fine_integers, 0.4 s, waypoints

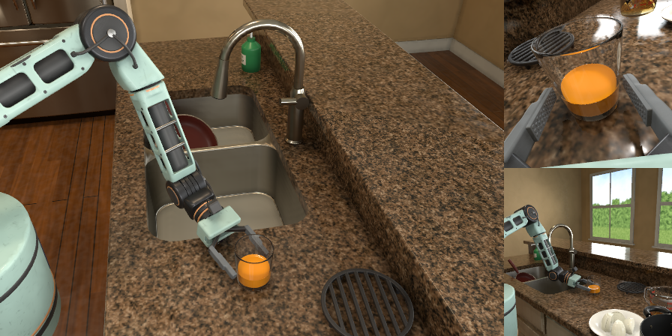R 364 -476 35, -28 -93 -26, -96 29 0, 80. Camera -175 -826 764, 67 43 -60, 54 -84 1
36406,-47571,3461,11484,-15475,8833,7999

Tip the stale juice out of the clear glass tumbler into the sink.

35115,-51939,2856,11512,-15486,8848,8000
